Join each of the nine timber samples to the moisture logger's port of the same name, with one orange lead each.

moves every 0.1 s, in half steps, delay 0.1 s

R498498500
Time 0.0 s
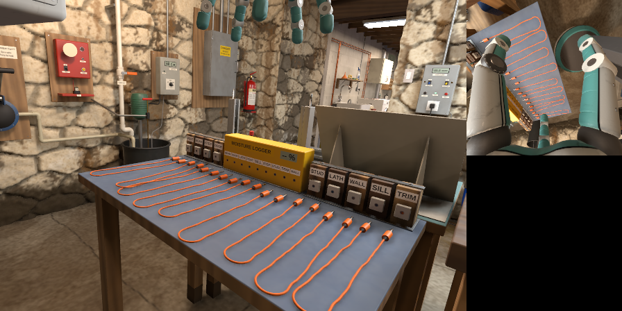C514 R513476358500600500411500546158t500410647i585472647m553573647r447573647l415472647e434349356

B500498494
B500492480
B500485462
B500479448
B500476440
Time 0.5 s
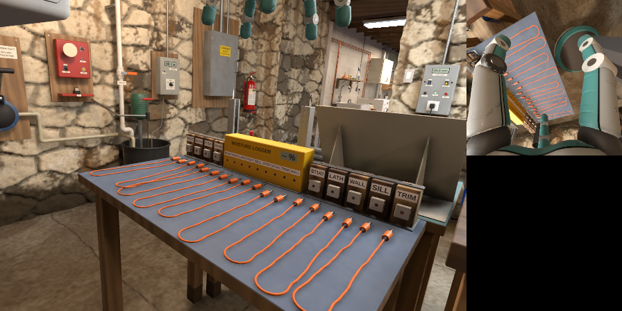C514 R517475348500600500415500552158t500410647i585472647m553573647r447573647l415472647e438349352

B500475439
B500479446
B500484460
B499492478
hold
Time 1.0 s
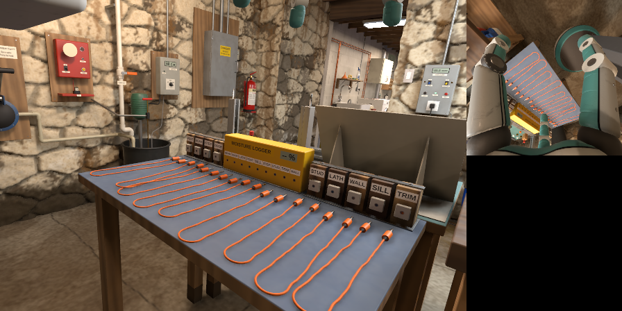C514 R527476318500600500426500567158t500410647i585472647m553573647r447573647l415472647e449349338

R495498503
hold
hold
hold
hold
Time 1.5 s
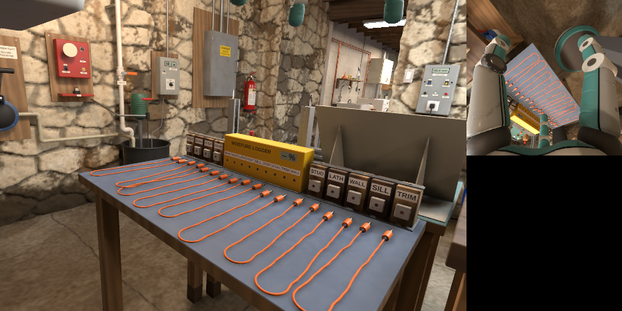C514 R526476318500600500426500568158t500410647i585472647m553573647r447573647l415472647e449349337

hold
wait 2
R498506500e500506500
R498516500e500516500
R498526500e500528500
R500534500e500536500
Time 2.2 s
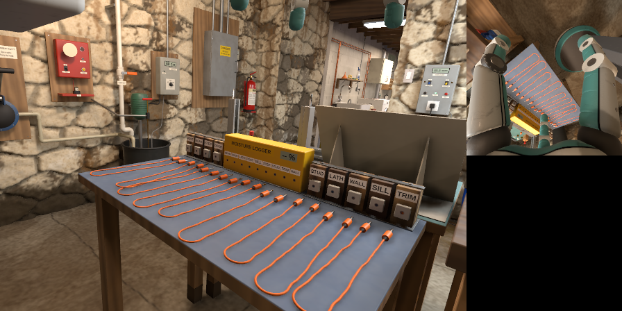C514 R526478318500600500426500568158t500410647i585472647m553573647r447573647l415472647e449351337

R500544502e502542499
R498550501e504544499
R498548500e504544499
R498542500e500542500
R498540500e500542500
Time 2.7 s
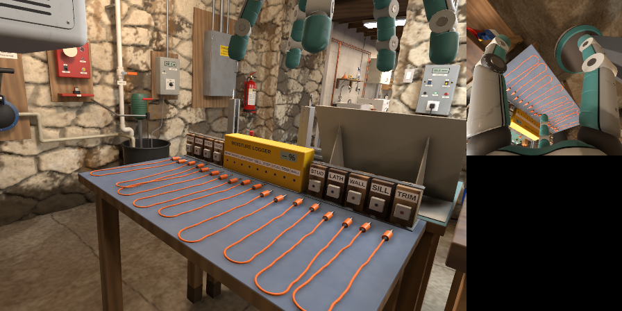C514 R526490318500600500426500568158t500410647i585472647m553573647r447573647l415472647e450362336

R498540500e500542500
R498538500e498542500
R498540500e498542500
R498542501e500542500
R500540502e500542500
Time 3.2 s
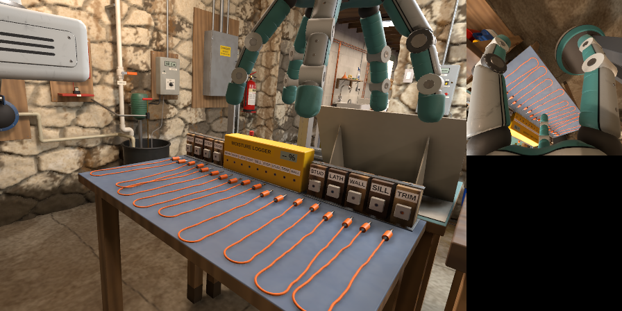C514 R526501318500600500426500568158t500410647i585472647m553573647r447573647l415472647e450373336

R500540500e500542500
R498540500e500542500
R498540500e500542500
R498540500e500542500
R500540500e500542500
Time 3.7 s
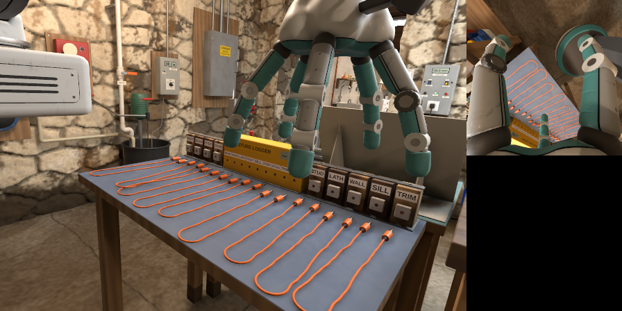C514 R526512318500600500426500568158t500410647i585472647m553573647r447573647l415472647e450384336

R498540500e500542500
R498538501e498542500
R498540501e500542500
R500538500e500542500
R500532500e496540501
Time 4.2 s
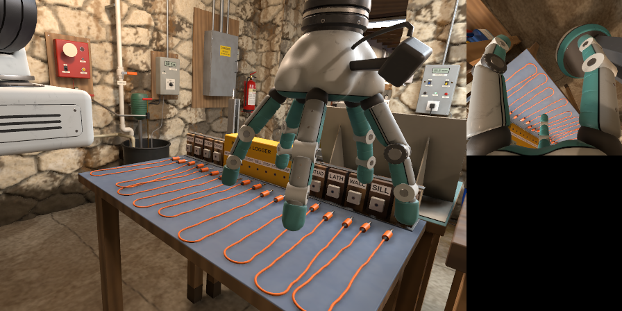C514 R526523318500600500426500568158t500410647i585472647m553573647r447573647l415472647e450395336

R498520500e491532502
R498510500
hold
hold
hold
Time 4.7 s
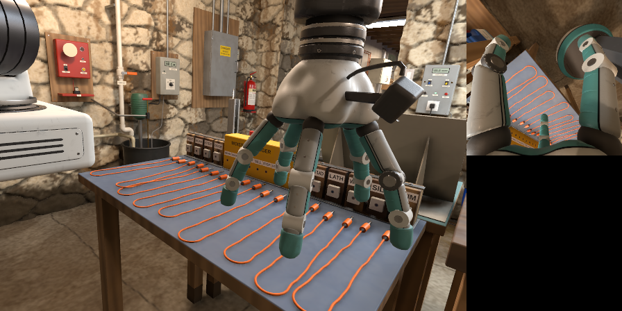C514 R526528318500600500426500568158t500410647i585472647m553573647r447573647l415472647e449402337

hold
R497502512t500501500i499500500l501500500
R494504527t500504500i496501500m498497500r502497500l504501500
R491506547500504500500t500507500i493502500m496494500r504494500l507502500
R487510563500508500500t500509500i491503500m494492500r506492500l509503500
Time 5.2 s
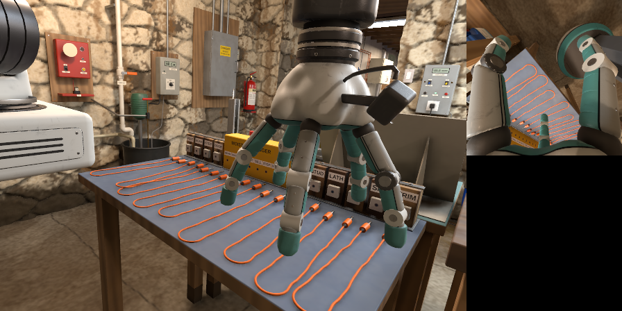C514 R526529321500600500426500568158t500412647i584473647m552572647r448572647l416473647e449401337

R487514573500512500500t500510500i490503500m494491500r506491500l510503500
R486514577500516500500t500509500i490503500m494491500r506491500l510503500
R486512577500520500500t500507500i490504500m494491500r506491500l510503500
R484512576502522500500t500505500i490504500m493491500r507491500l510504500
R486514577502522499500t500505500i490504500m493491500r507491500l510504500
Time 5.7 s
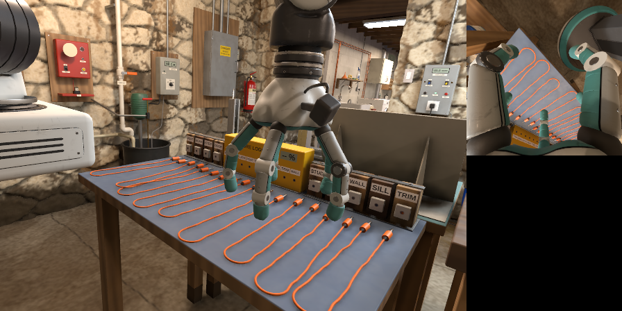C514 R523532339500600499435500576130t500426647i569477647m543559647r457559647l431477647e448401343

R486514577500520500500t500506500i490503500m493491500r507491500l510504500
R486514577500520500500t500508500i489503500m494491500r506491500l510503500
R486514577502522500500t500508500i489503500m493491500r507491500l511503500
R484514576502522500500t500509500i489503500m493491500r507491500l511503500
R484514576502520500500t500509500i489504500m493491500r507491500l511504500
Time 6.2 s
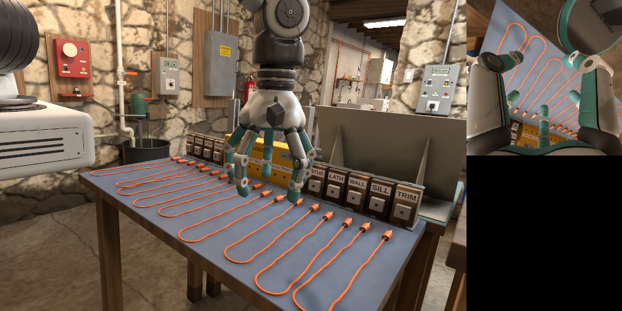C514 R519536360500600499452500588101t500436647i553483647m533545647r467545647l446483647e449401349

R486514577502520499500t500509500i489504500m493491500r507491500l511504500
R486514577500522498500t500509500i489504500m493490500r507490500l511504500
R486512577500522500500t500510500i489504500m493490500r507490500l512504500
R486512577502520500500t500510500i489504500m493490500r507490500l512504500
R487512575502520500500t500511499i494502499m496495499r504495499l506502499
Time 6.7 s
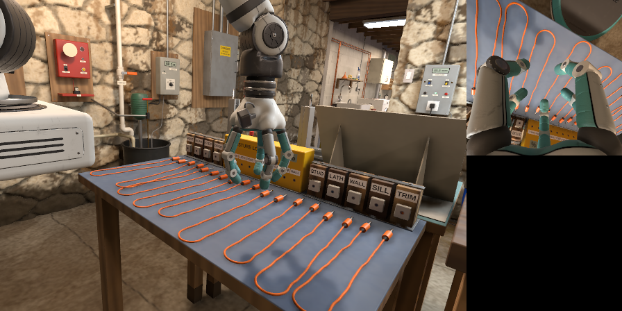C514 R515540381500600499470501595069t500450647i538488647m523531647r477531647l462488647e451403357

R485514574502520500500t500511499i494502499m497496499r503496499l506502499
R487514575502522500500t500511500
R486512577502522500500t500503499i495501498m497495498r503495498l505502498
R486512577500520500500t500515494i477507489m486480489r514480489l523507489
R485514574500520500500t500502500i500500501m500500501r500500501l500500501
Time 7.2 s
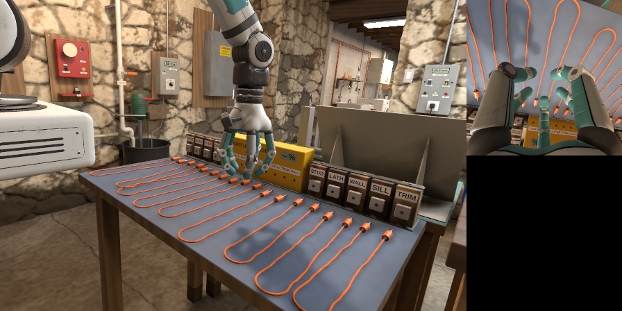C514 R512544402500600500489500599047t500466646i529491646m518524646r482524646l472491646e453406366

R487514575502522499500t500501502
R487512575502522499500t500500501i503499502m502502502r498502502l497499502
R487512575502520500500t500500501i505498502m503505502r497505502l494498502
R486512577502520500500m502503501r498503501
R486514577502520500500
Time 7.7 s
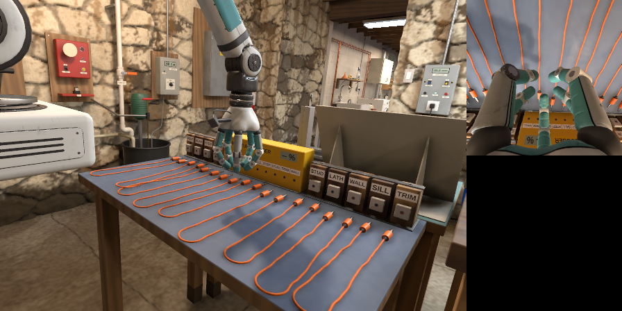C514 R508548423500600499509500600037t500471646i524492645m515520645r485520645l476492645e455411377

R487512575500520500500
R487512575500522500500
R485512574502522500500
R487514575502520500500
R487514575502520500500
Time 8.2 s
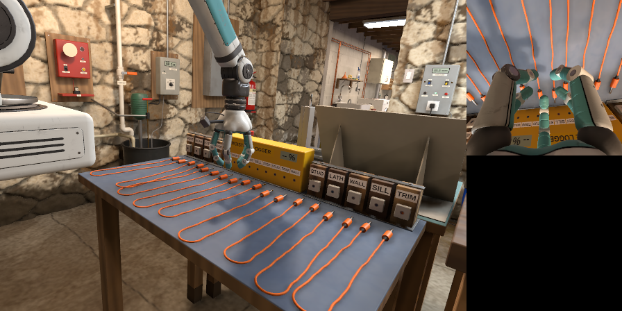C514 R505552444500600499528501596044t500470647i528491647m517524647r483524647l471491647e456418389

R487512575502522500500
R487512575502522499500
R487512571500520498500
R489510565500518500500
R491508549502514500500
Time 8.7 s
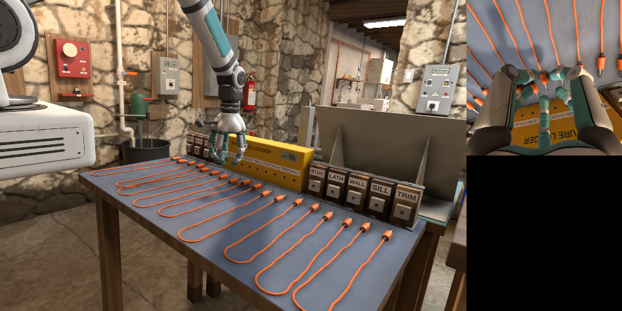C514 R501556464500600499546500589044t500470647i528491647m517524647r483524647l471491647e456427400

R495504532502508500500
R497500514502504500500
hold
hold
hold
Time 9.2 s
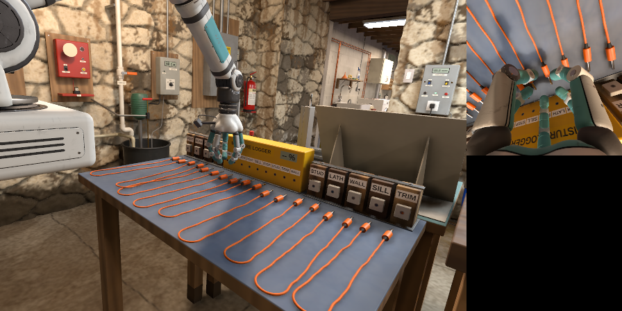C514 R500557473500600500553500585044t500470647i528491647m517524647r483524647l471491647e456432405

hold
R500498498
hold
R501496496
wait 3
R494516492500502500500
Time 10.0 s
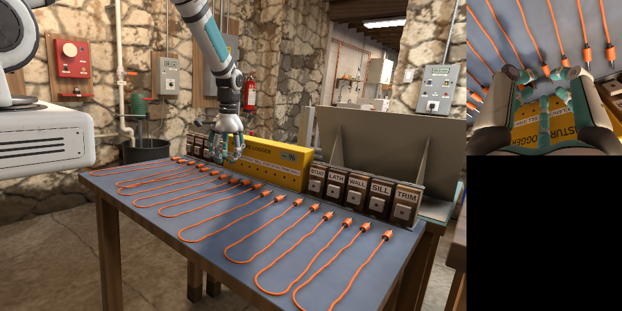C514 R500557472500600500553500585044t500470647i528491647m517524647r483524647l471491647e456432404

R487536487
R480556481500504500500
R478560480500506500500
R485550486500506500500
R494534492
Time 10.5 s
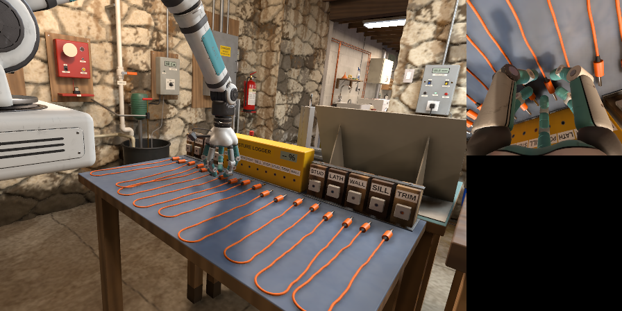C514 R496569469500600499556501583044t500470647i528491647m517524647r483524647l471491647e457435407

R499520496
R499512498t500502500i498501500m499498500r501498500l502501500
R500504498t500505500i495502500m497496500r503496500l505502500
Rt500508500i491503500m495493500r505493500l509503500
Rt500510500i489504500m494491500r507491500l511504500
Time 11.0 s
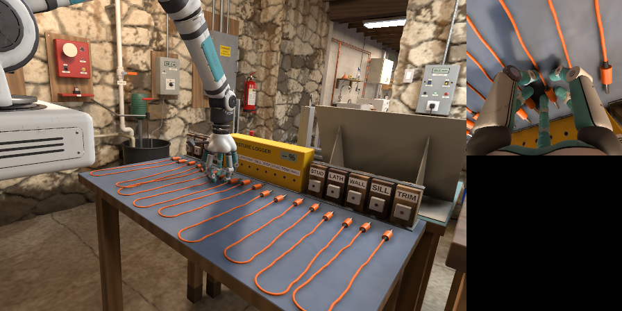C514 R495573469500600500557500582038t500473647i525491647m516522647r484522647l474491647e457437408

Rt500511500i489504500m493490500r507490500l512504500
Rt500507500i497501499m498498499r505494499l506502499
Rt500505498i493502497m493493496r506494496l507502497
Rt500508496i489504494m490489493r510490493l510503494
hold
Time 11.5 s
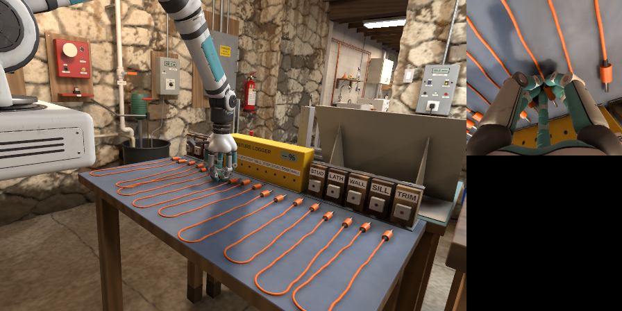C514 R496573469500600500557500582021t500484646i515495646m514516647r487514647l487496645e457437408

Ri491503496l506502497
hold
hold
R499488494500500500500
R499468494
R508450500503496497500
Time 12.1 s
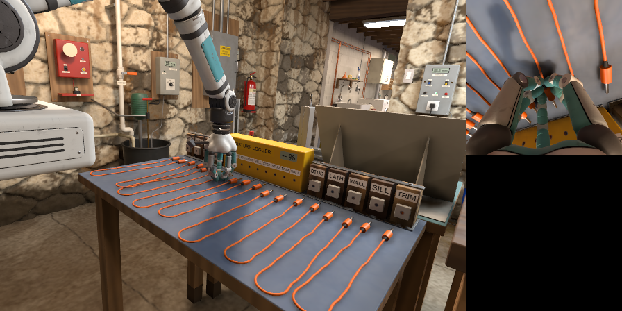C514 R495572469500600500557500582018t500485646i513496646m513514647r487510646l492497643e457437408

R516448504503494497500
R522470509503492495500
R527496517505492495500
R523510516505494497500
R516508512503496497500
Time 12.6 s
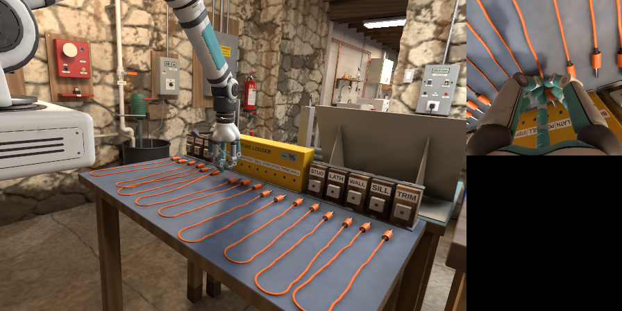C514 R500564471504600503552495585017t500485646i513496646m513514647r487510646l492497643e457433405

hold
hold
hold
R500498498
R502498500
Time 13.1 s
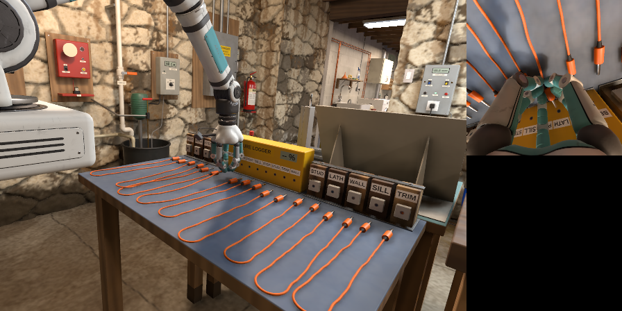C514 R502566473505600505550494586017t500485646i513496646m513514647r487510646l492497643e457435406

R509496506497498503500
R513494513494498507500
R515496514497498505500
R512498511
R510496509
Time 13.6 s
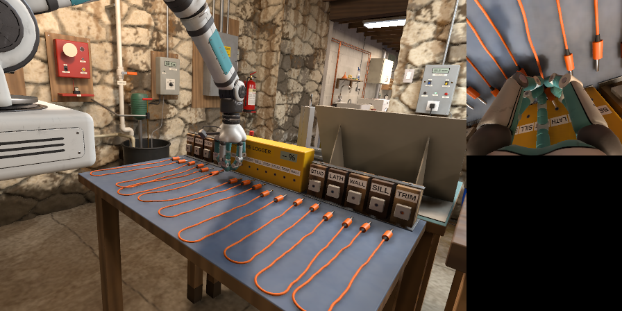C514 R504565476502600502549497587017t500485646i513496646m513514647r487510646l492497643e459438408

R510494509
R508492508505500495500
R507494506511500490500
R505494503513500487500
R505494503513500487500
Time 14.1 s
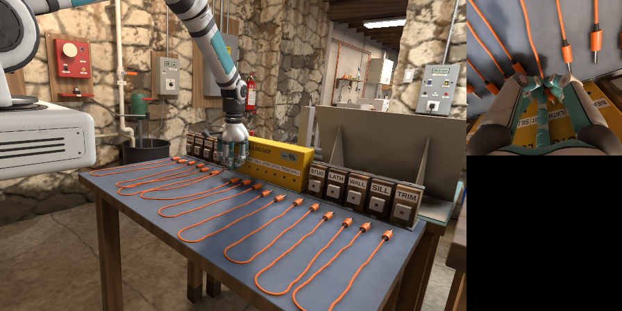C514 R506565478505600505549493587017t500485646i512496646m513513647r487510646l492497643e459439408

R503494503
Rt500504498i494502497m492495496r507497497l500501500
R502498499502500500500
R502498499
Rm493495496
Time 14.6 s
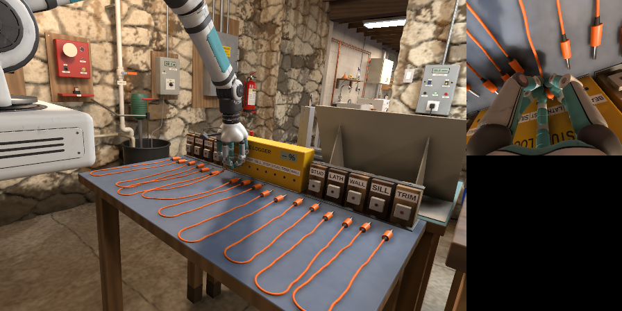C514 R507564479510599511548485586015t500485646i512496646m512512646r488509645l492496643e458436407

hold
R500498498t500502498i498501498m495497497r505499498l497500501
R499494496t500497500i504499500m498502499r501504500l492498503
R499486496t500493500i508498501m501506500r498508501l488497503
R497478495500502498500t500493501i508497501m501506500r498508501l489497503
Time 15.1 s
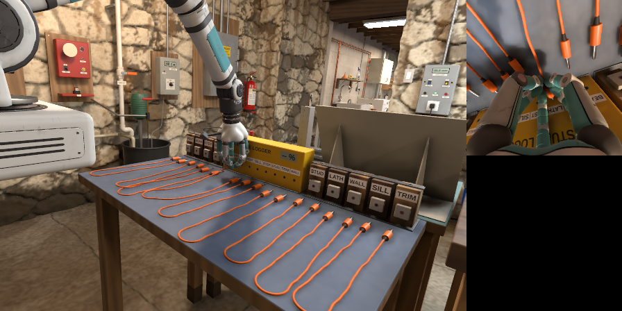C514 R507564479510599512548485586017t500484646i514496645m512513646r488510645l488495645e458436407

R494478492507510496500r498509501
R487488487514520495500r499508502
R483506484516524493500r500504501l499500500
R485518486514522493500t500502500i499500500m499499500r501499500l502501500
R492526490509512496500t500506500i495502500m497496500r503495500l505502500
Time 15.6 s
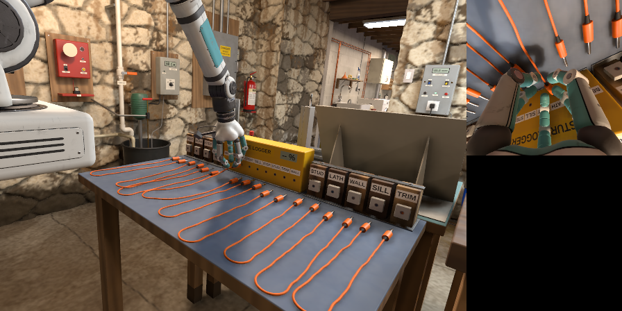C514 R505562477517597519559475577030t500477647i521493646m513518646r487520647l479493647e455430404

R497528493i492503500m495494500r505492500
R499518496t500505500i496501500m497496500r501497500l505502500
Rt500505500i495501500m497496500r499502499l505502500
R500498500t500502499i497501498m498498498r503497498l503501498
R502496500t500505497i492503496m495493496r507492496l508502496
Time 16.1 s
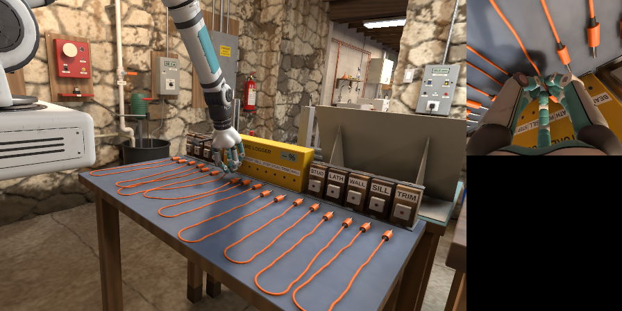C514 R504566476519596521561472574017t500486647i514495647m510513647r488514646l486495647e455431405

R505494503t500509495i488504493m492489493r511487493l512504493
R509494506t500511494i487504493m491488492r511487492l513504492
R510494509l510504494
R512496511
R515496514
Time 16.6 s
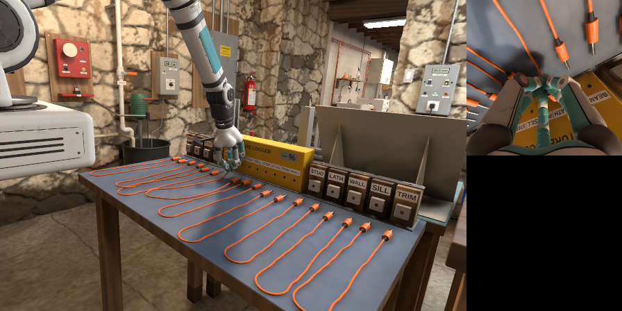C514 R505566478518596520561473574008t500486646i507496643m509507644r491507644l493496643e456432405

R517496516
R518494519
R517496516
R519494517
R518494519
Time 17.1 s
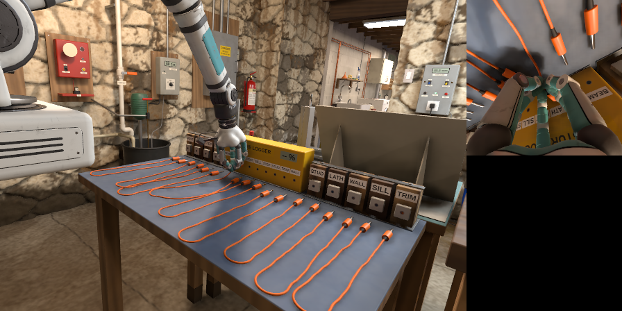C514 R508566480518596520562473574007t500485647i507494644m509505644r492504643l493493643e457434406

R516494518502500499500
R515494516
Rt500513493
Rr509498496
R511494513i492506494m493496495
R505496505t500507495i498504497m497501498r504504499l501507497
R499498496t500495498i511500501m505512502r497514503l488502501
